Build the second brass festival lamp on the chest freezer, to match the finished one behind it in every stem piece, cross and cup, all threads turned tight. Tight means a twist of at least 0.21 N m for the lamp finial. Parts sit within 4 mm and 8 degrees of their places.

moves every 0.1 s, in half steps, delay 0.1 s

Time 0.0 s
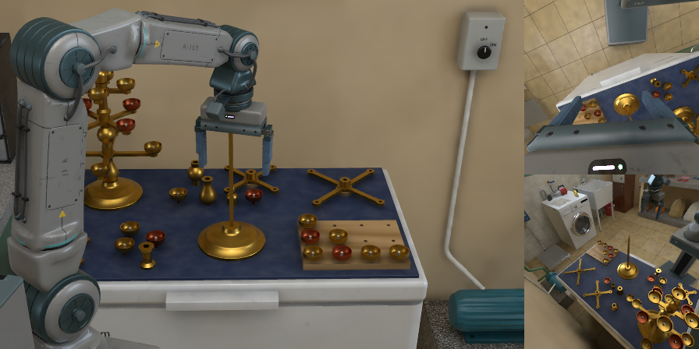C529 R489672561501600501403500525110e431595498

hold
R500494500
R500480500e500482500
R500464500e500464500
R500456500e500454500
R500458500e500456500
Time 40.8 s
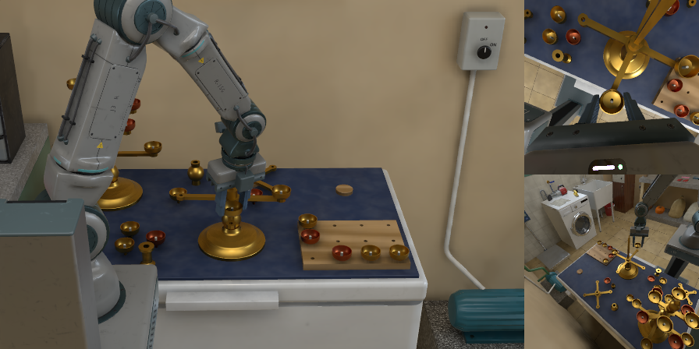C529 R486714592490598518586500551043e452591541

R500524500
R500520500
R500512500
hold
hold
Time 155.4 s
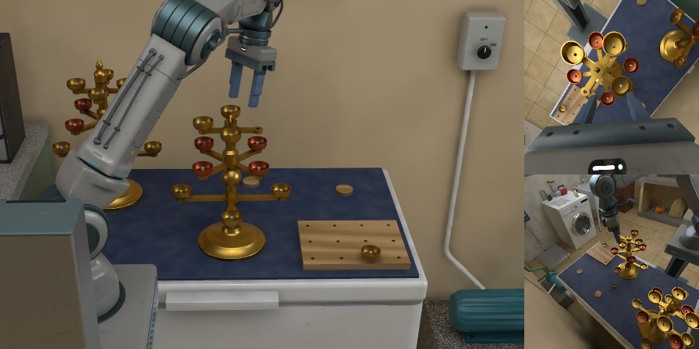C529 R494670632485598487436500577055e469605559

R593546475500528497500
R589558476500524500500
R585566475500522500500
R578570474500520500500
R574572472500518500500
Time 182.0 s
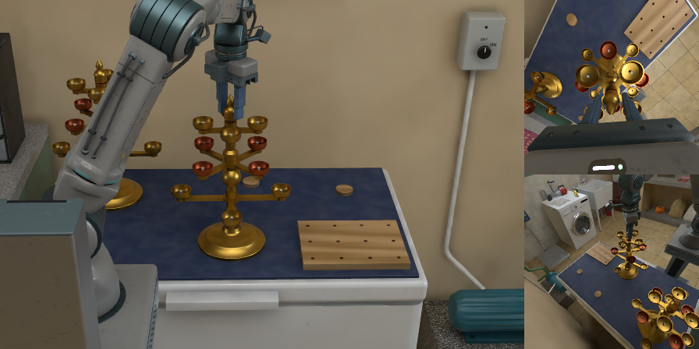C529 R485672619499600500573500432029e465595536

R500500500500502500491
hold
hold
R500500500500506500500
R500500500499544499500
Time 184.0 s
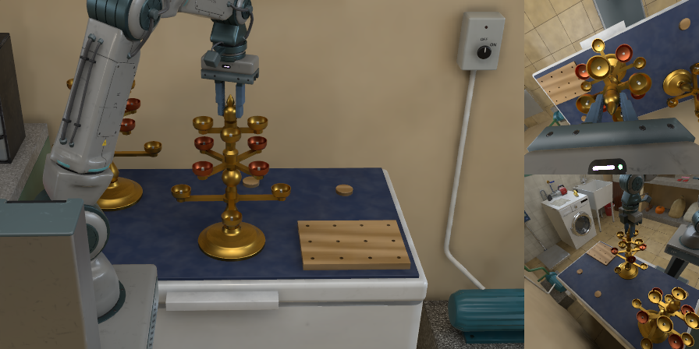C529 R485672619501600500407501537029e448590543

R500504500500610500500
R500504500500608500500e496500504
R500504500500608500500
R500504500500610500500
R500504500499610501500
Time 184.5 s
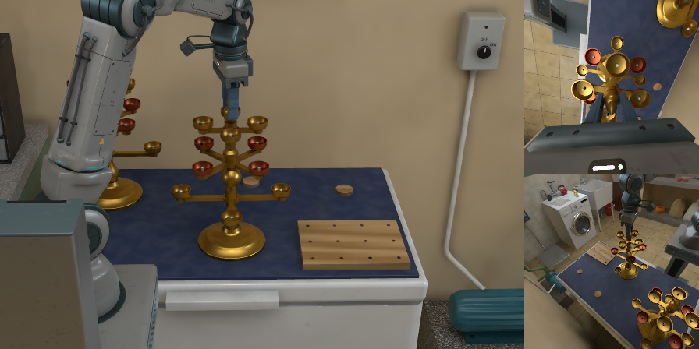C529 R485671619500600500480500598029e445589545

R500504500499608501500
R500504500499608499500
R500504500499608499500
R500504500497608500500e499500504
R500504500499610501500
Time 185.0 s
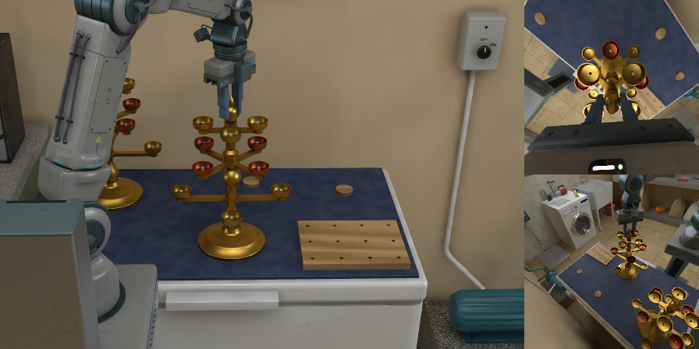C529 R485671619500600500571500570029e442589547

R500504500500610500500
R500504500500602500500
R500504500499564501500
R500504500499524501500
hold
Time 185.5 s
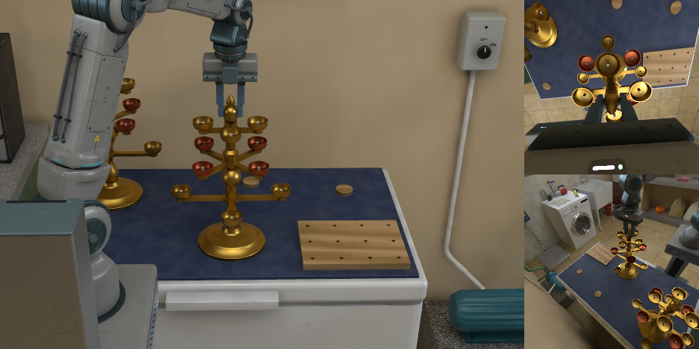C529 R485672619500600500600500500029e441589548

R500504500500500500500
hold
hold
R500504500500498500510
R500504500500498500509
hold
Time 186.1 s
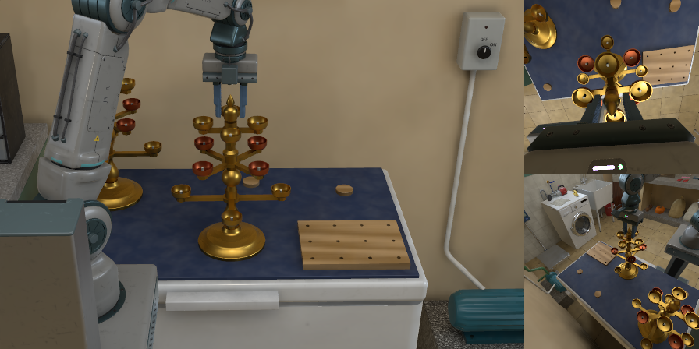C529 R485672619500600500600500499039e441589548

R501500499500500500500
R501500499500492500500
R500500500500456500500
R500500500500416500500
R500500500500396500500
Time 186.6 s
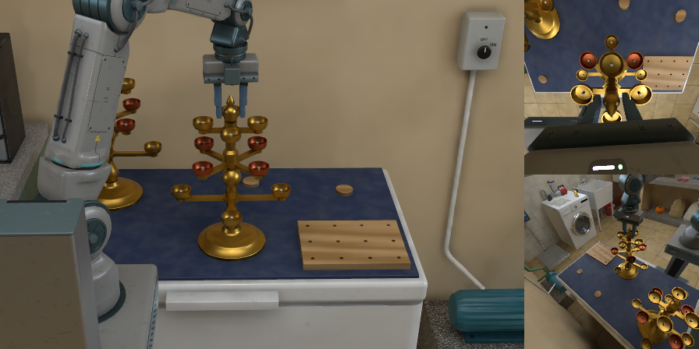C529 R485672619500600500598500520038e441589548

R500500500501392501500e513502493
R500500500501392501500
R500500500500392500500
R499500501500392500500
R499500501500392500500
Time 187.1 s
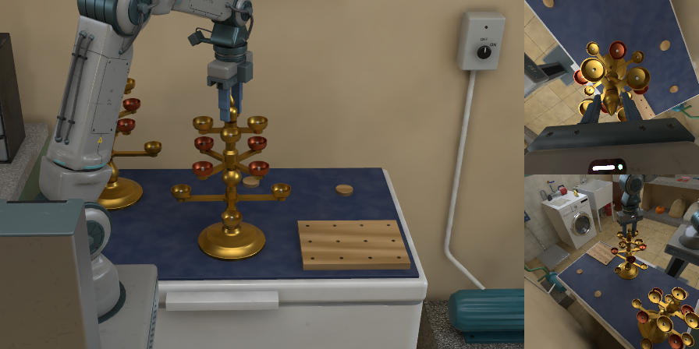C529 R485672619501600500538500593038e443589546

R501500499501392501500
R501500499500392500500e514502492
R500500500500392500500
R500500500500392500500
R500498500500392500500
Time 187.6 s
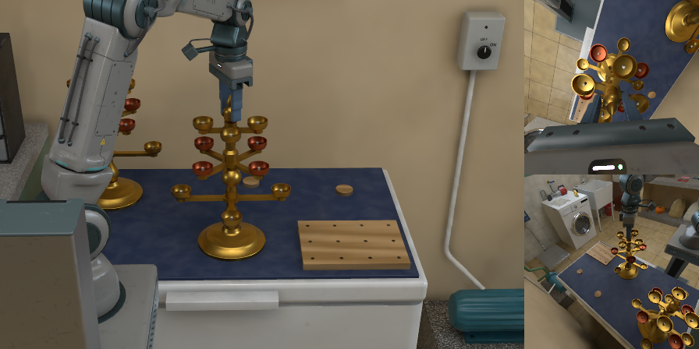C529 R486672619500600500444500583038e446590545

R499498499500392500500
R500500500500392503500
R500500500500392503500
R500500500500392500500e518504490
R500500500501392499500
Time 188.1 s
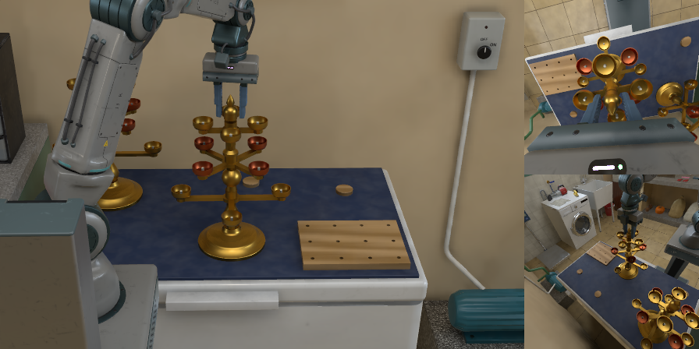C529 R486672619500600500400500499038e449590543

R500500500501392501500
R500500500501392501500
R500500500501392499500
R500500500501392499500
R499500501500392500500e526508489
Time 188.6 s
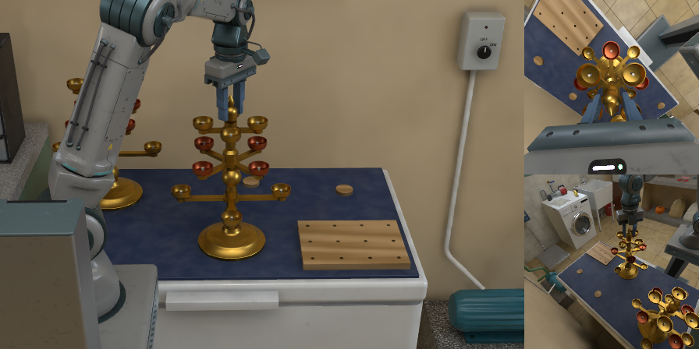C529 R485672619500600500446500416038e453591541

R500500500501392501500
R501498499501392501500
R499498499500392500500
R499500501500392500500
R501500501501398501500e534514486
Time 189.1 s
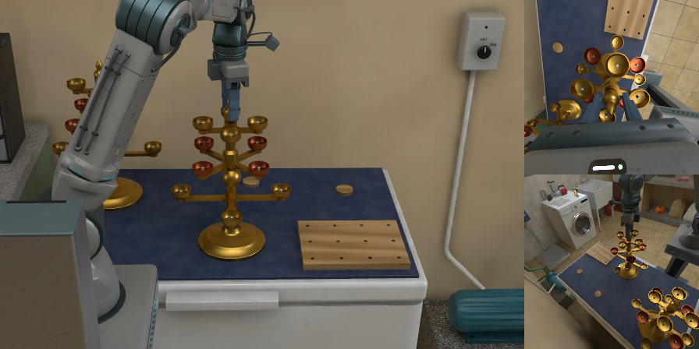C529 R485672619500600500540500408038e459593538

R501500499501436501500
R501500499500476500500
hold
R499500501
R500500500500502500491
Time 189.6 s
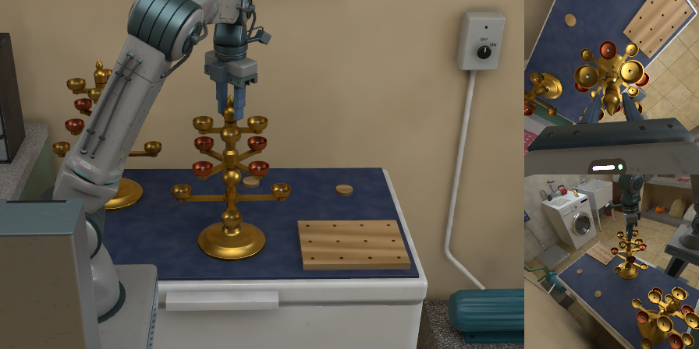C529 R485672619500600500572500430038e464595536

hold
R500500500501500499491
hold
R500500500500506500491
R500500500499544501500
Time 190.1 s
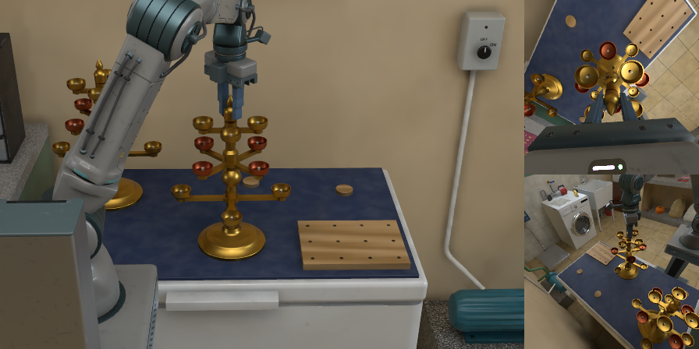C529 R485672619500600500571500430029e463595536

R500500500499584501500
R500500500499604499500
R500500500499608499500e473490510
R500500500499608499500
R500502500497608500500
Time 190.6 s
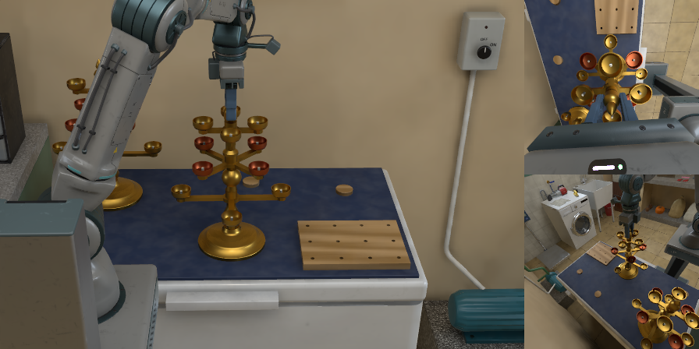C529 R485672619500600501500501400029e458592539

R500502500497608500500
R500502500497608500500
R500502500497608500500
R500502500499608501500e489498508
R500502500499610501500
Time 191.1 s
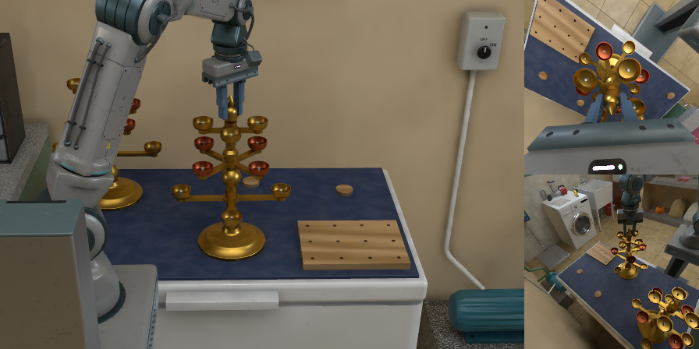C529 R485672619500600501417501445029e451591542

R500502500499610501500
R500502500499608501500
R500502500499608501500
R500502500499608501500
R500502500499608501500e496500504
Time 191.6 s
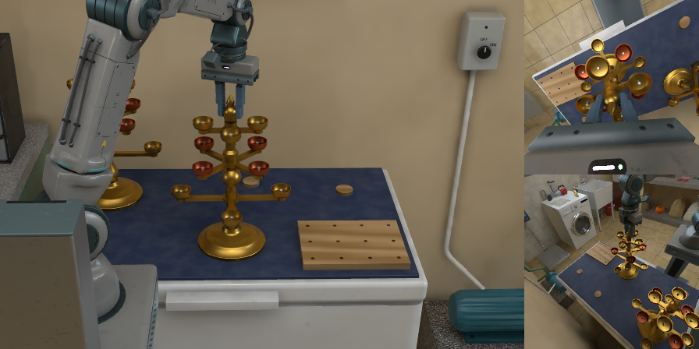C529 R485672619500600500408500539029e447590544

R500502500500608500500
R500502500500608500500
R500502500499608499500
R500504500497610500500
R500504500497610500500
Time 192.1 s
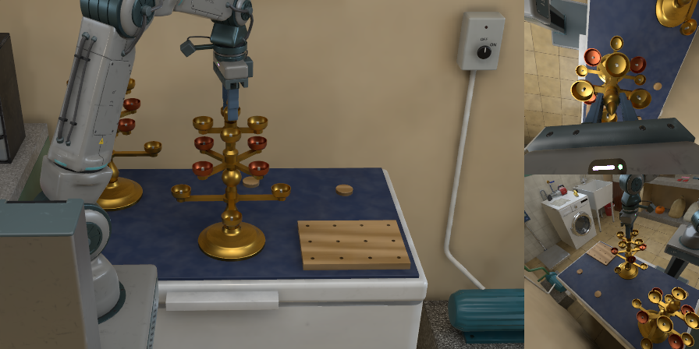C529 R485672619500600500482500598029e445589545

R500504500499608499500
R500504500499608499500e497500503
R500504500500608500500
R500504500500608500500
R500504500497608500500
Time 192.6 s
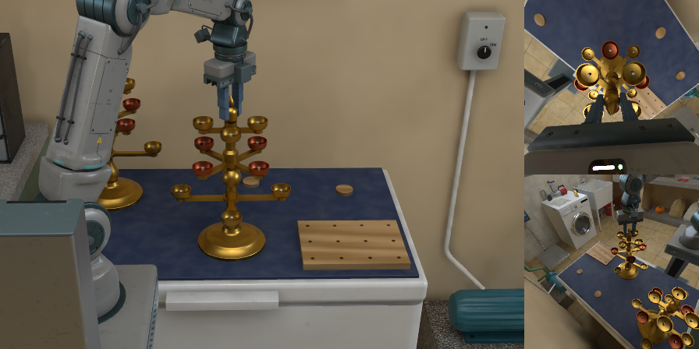C529 R485672619500600500572500569029e443589546

R500504500497608500500
R500504500500602500500
R500504500500566500500
hold
hold
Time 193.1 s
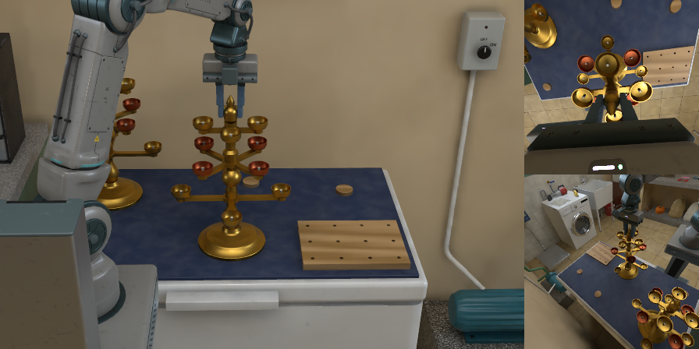C529 R485672619500600500600500499029e441589548

hold
R500504500500500500510
R500504500500500500509
hold
hold
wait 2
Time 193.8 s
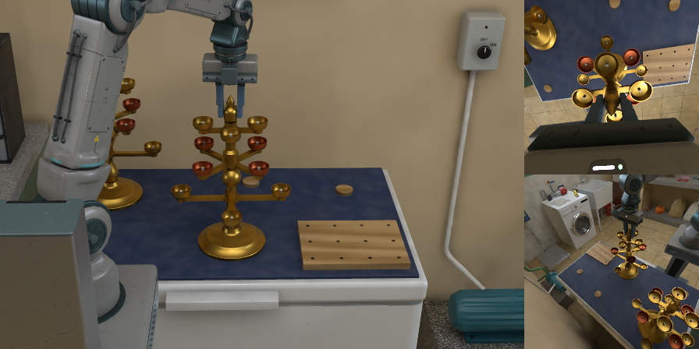C529 R485672619500600500600500498029e441589548

hold
hold
R500498500500476500500
R500498500500434500500
R500500500500402500500
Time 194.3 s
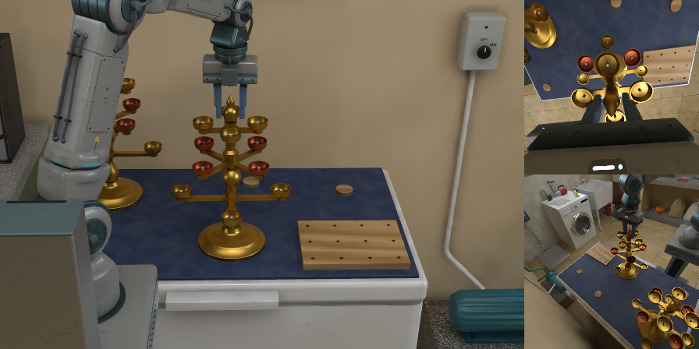C529 R485672619500600500600500504038e441589548

R501500499500392500500e514500492
R500500500501392501500
R501500499501392501500
R500500500500392500500
R499500501500392500500
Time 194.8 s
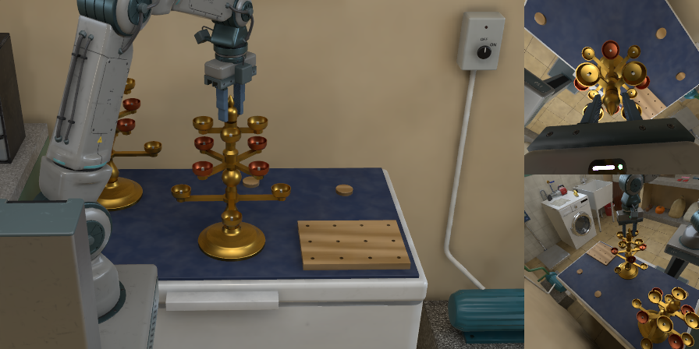C529 R486672619500600500556500583038e443589546

R500500500500392500500
R500500500501392501500
R500500500501392501500
R500500500500392500500e516502493
R500500500500390500500
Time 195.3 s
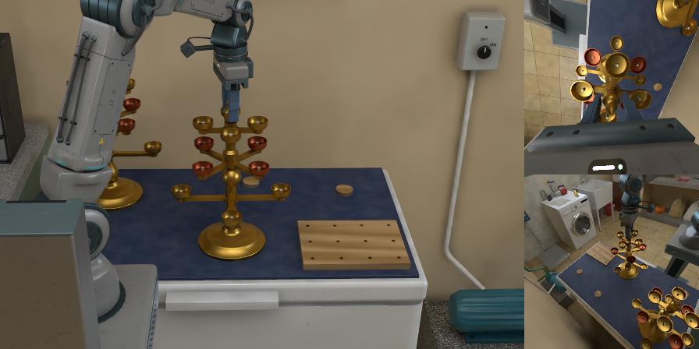C529 R485672619500600501462499593038e445589545

R500500500500392500500
R500500500500392500500
R497500500500392500500
R500500500501392501500
R501500499501392501500e518504490
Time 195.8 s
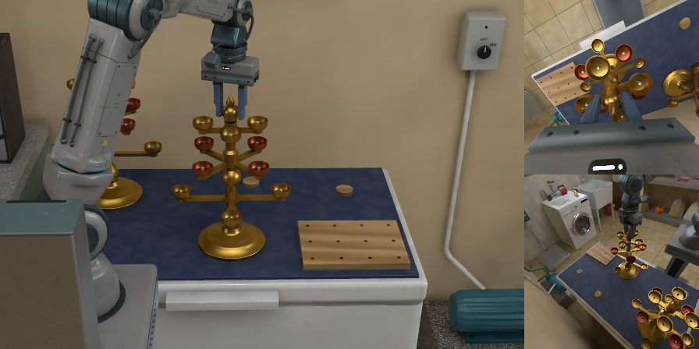C529 R485672619500600500402500519038e448590543

R501500499500392500500
R500500500500392500500
R499498501500392500500
R499498501500392500500
R501500499503392500500e521506487
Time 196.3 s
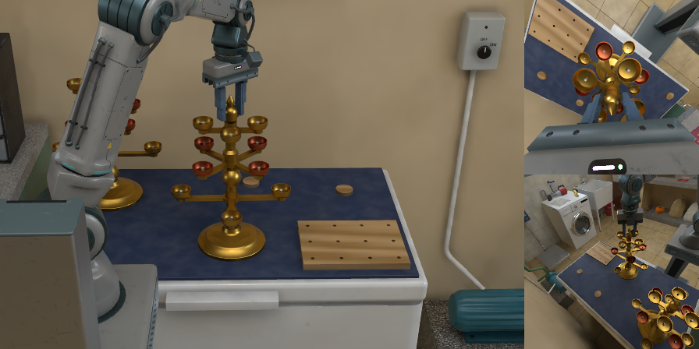C529 R485672619500600500430500429038e452591541

R500500500501392501500
R501500499500392500500
R499500501500392500500
R500500500501392501500e531510486
R500498500501392501500
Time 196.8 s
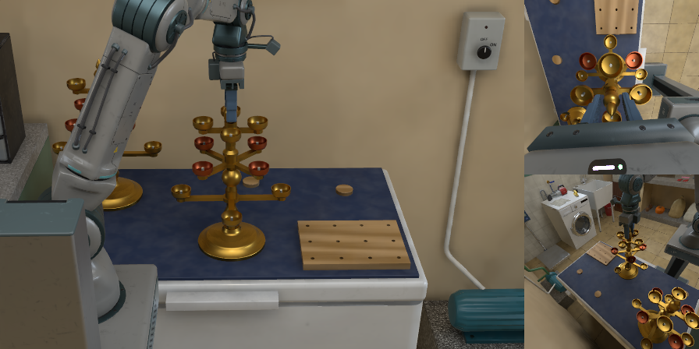C529 R485673619500600500520500402038e458593539

R501500499503414500500
R500500500501456499500
hold
hold
hold
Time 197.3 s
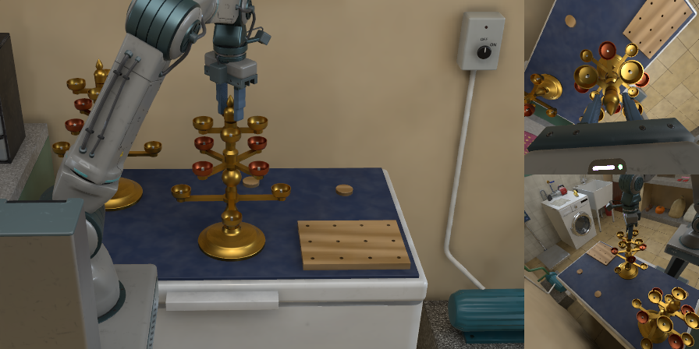C529 R485672619500600500571500430038e463594536

R500500500500502500491
hold
hold
R500500500499500501491
hold
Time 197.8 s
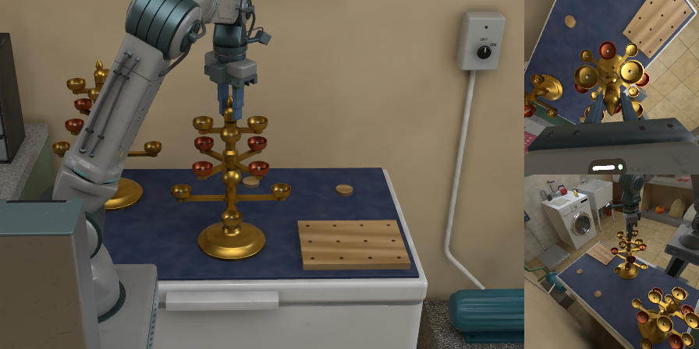C529 R485672619500600500571500429029e463594536

hold
R500500500500522500500
R500500500500564500500
R500500500500596500500
R500502500499608499500e473490510
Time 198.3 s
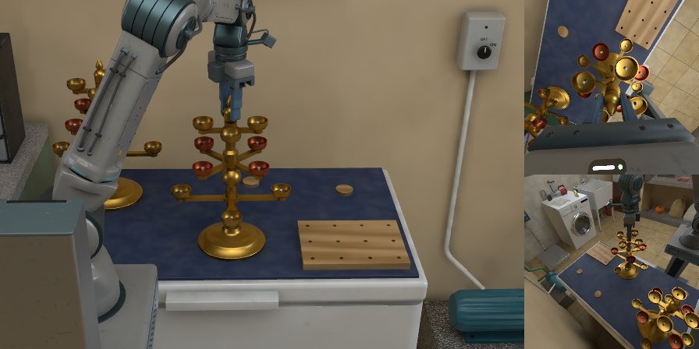C529 R485672619499600500547500412029e461594537

R500502500499610499500
R500502500499608499500
R500502500497608500500
R500502500497608500500
R500502500497608500500
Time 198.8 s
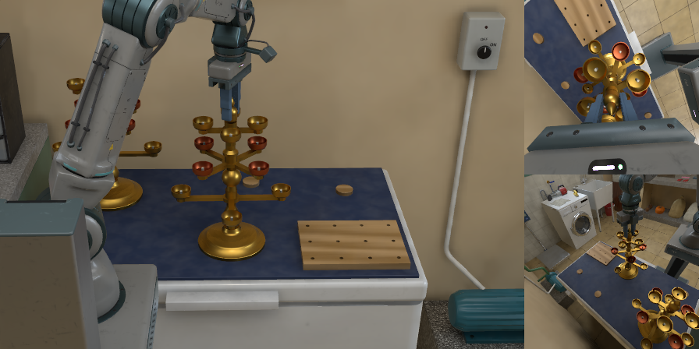C529 R485672619500600501452501412029e454591540

R500502500497608500500e489498508
R500502500499608501500
R500502500499608501500
R500502500499610501500
R500502500499610501500
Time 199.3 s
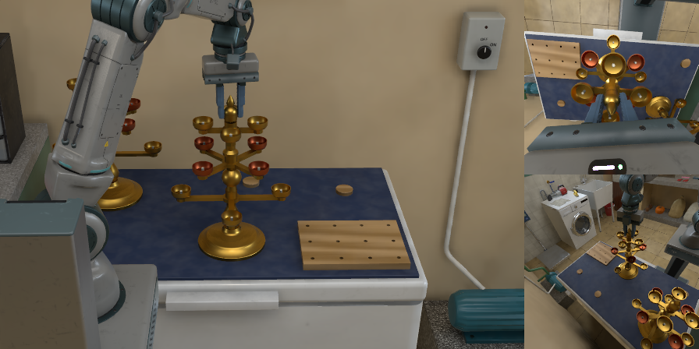C529 R485672619500600500400501491029e449590543

R500502500499608501500
R500504500499608501500
R500504500500608500500e496500504
R500504500499608499500
R500504500499608499500
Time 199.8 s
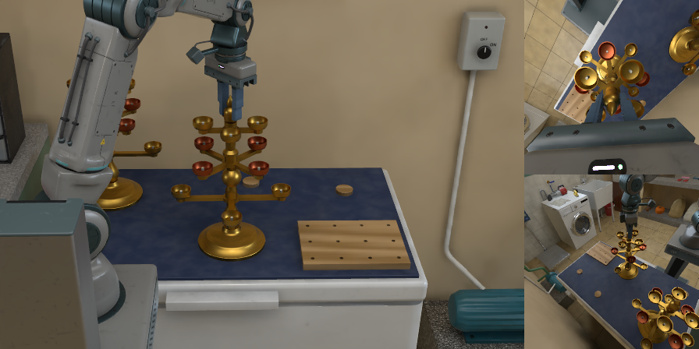C529 R485672619500600500438500578029e446589545

R500504500499608499500
R500504500497608500500
R500504500497608500500
R500504500497610500500
R500504500499610499500
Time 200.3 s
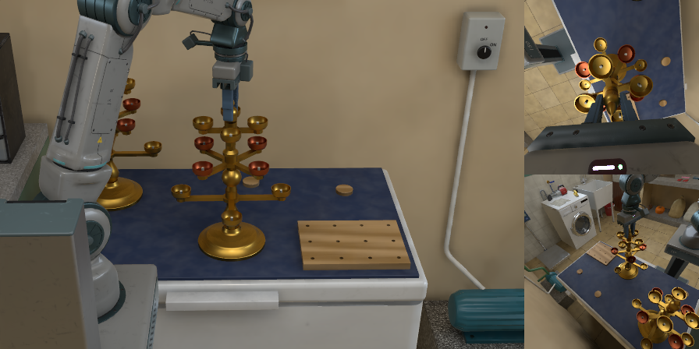C529 R485672619500600500531500595029e444589546

R500504500499608499500e499500504
R500504500499608501500
R500504500500608500500
R500504500499608499500
R500504500497586500500
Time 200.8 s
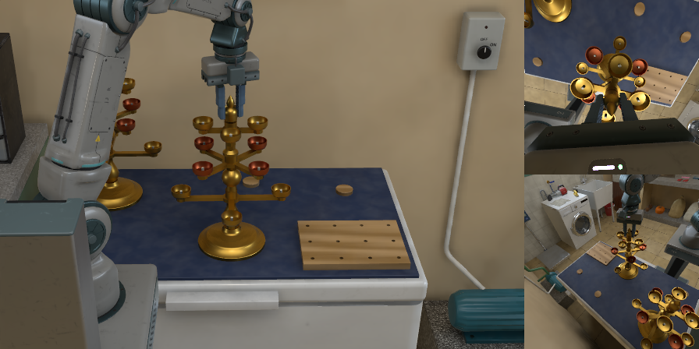C529 R485672619500600500596500527029e442589547

R500504500500544500500
hold
R500504500500500500500
hold
R500504500500498500510
R500504500500498500509
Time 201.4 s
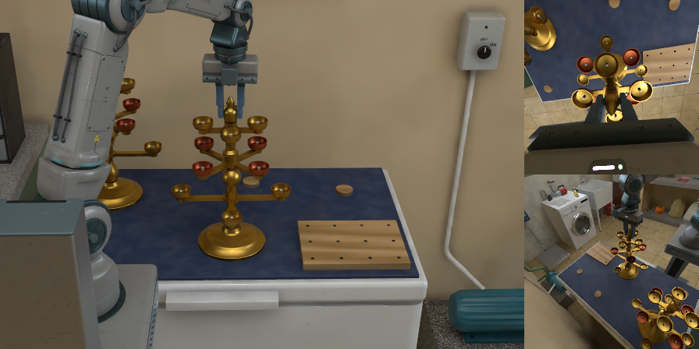C529 R485672619500600500600500497029e441589548

hold
hold
R500500500500476500500
R500500500500434500500
R500500500500404500500
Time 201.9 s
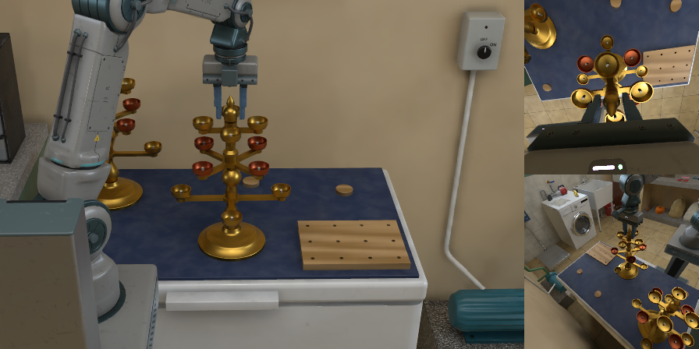C529 R485673619500600500600500504038e441589548

R501500499500392500500
R500500500500392500500e514502492
R500500500501392501500
R501498499501392501500
R500500500500390500500
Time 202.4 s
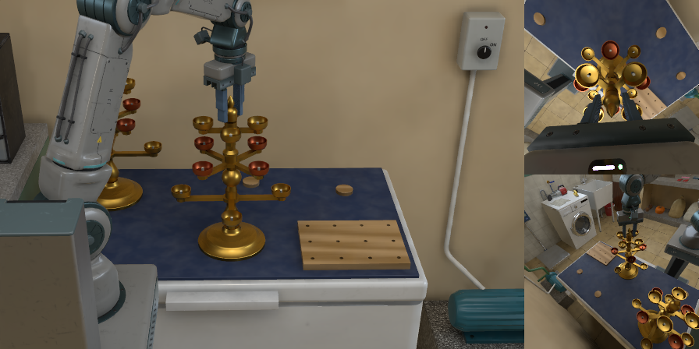C529 R486673619500600500557500582038e444589546

R499500501500392500500
R500500500500392500500
R500500500500392500500
R500500500500392500500
R500500500500392503500
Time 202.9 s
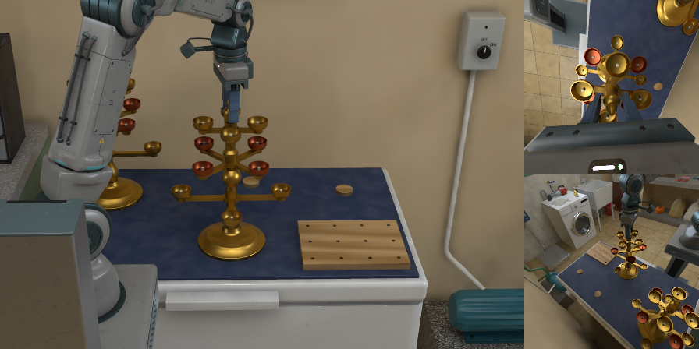C529 R486673619501600500462500593038e445589545

R500500500500390503500e517504492
R500500500500390500500
R500498500501392499500
R499500499500392500500
R500500500500392500500
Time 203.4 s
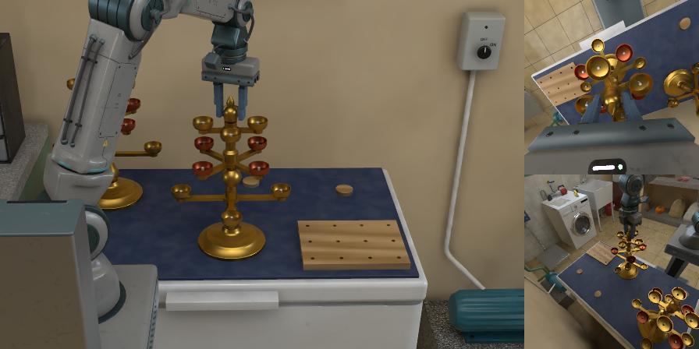C529 R485673619500600500402500519038e448590544

R500500500501392501500e520504489
R500500500501392501500
R501500499500392500500
R500500500500392500500
R500500500501392501500
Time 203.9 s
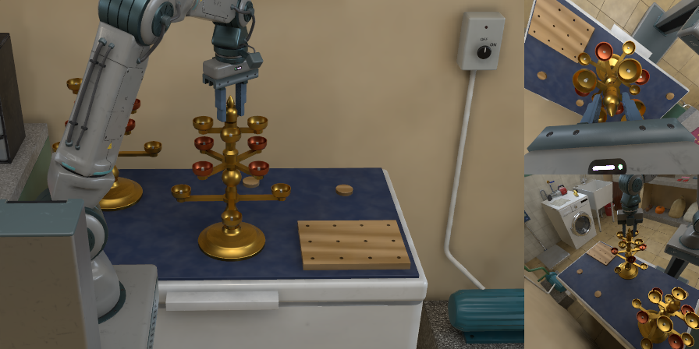C529 R486673619500600500430500429038e453591541

R500500500501392501500
R500498500501392499500e526508486
R499498501501390499500
R500500500501390501500
R501500499501392501500
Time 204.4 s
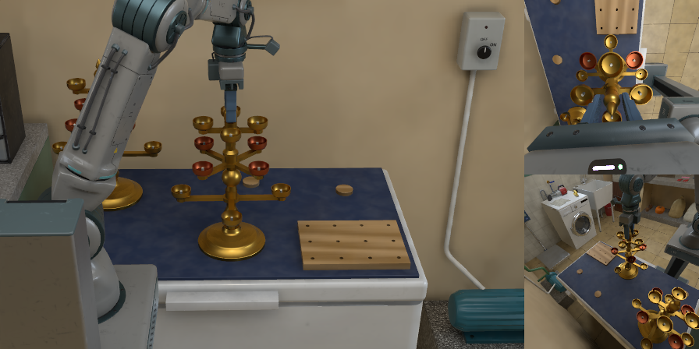C529 R485673619500600500521500402038e458593538

R500500500500416500500
R500500500500458500500
hold
R500500500
hold
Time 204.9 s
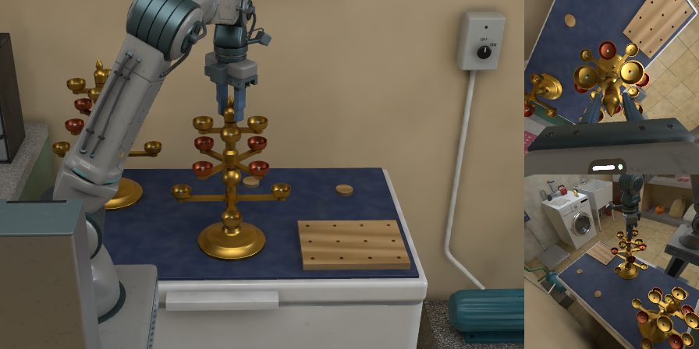C529 R486673619500600500571500430038e463595537

R499500499500500500491
R500500500
R500500500500500500491
hold
R500500500500500500491
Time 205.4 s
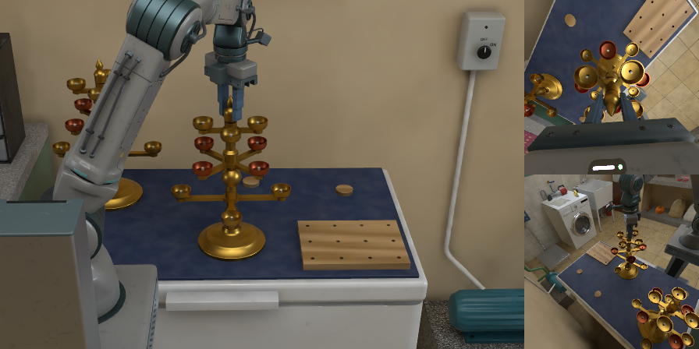C529 R485673619500600500571500430029e463595537

hold
R500500500500524500500
R500500500500566500500
R500500500499596499500
R500500500499606499500
R500500500499608499500e477492511
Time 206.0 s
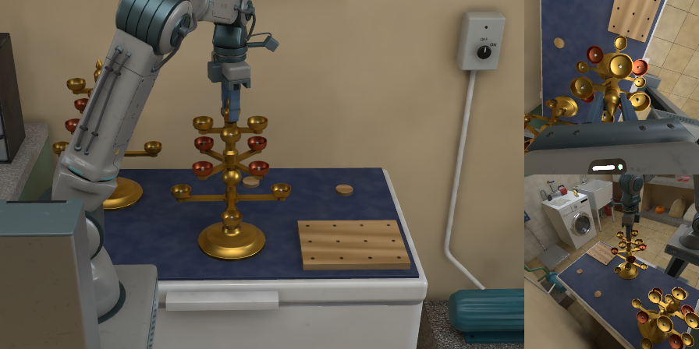C529 R485673619500600500529501404029e459593538

R500500500497608500500
R500502500497608500500
R500502500497608500500
R500502500497610500500
R500502500499610501500
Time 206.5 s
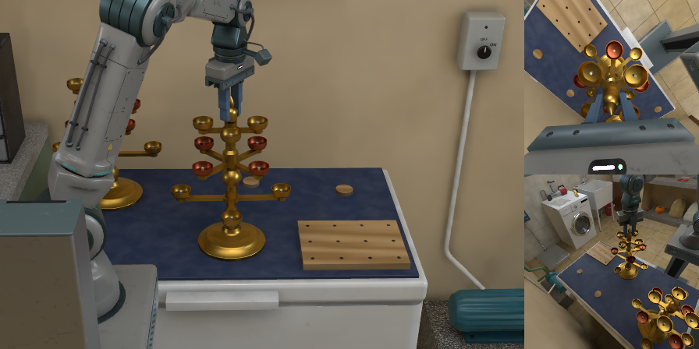C529 R485673619500600501436501423029e453591541

R500502500499608501500
R500502500499608501500e493498507
R500502500499608501500
R500502500499608501500
R500502500499608501500
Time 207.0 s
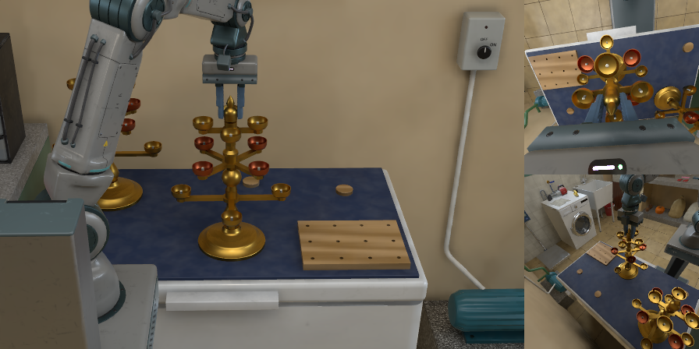C529 R485673619501600501401501511029e449590543

R500502500499608501500
R500502500499610501500
R500502500500610500500
R500502500499608499500e494500503
R500502500499608499500
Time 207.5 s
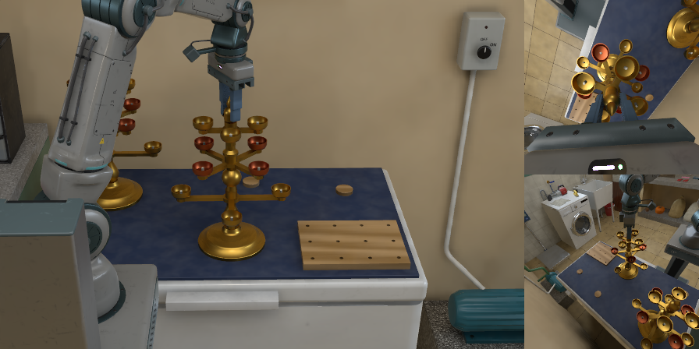C529 R485673619500600500455500589029e445589545

R500502500499608499500
R500504500499608499500
R500504500497608500500
R500504500499608501500
R500504500500610500500
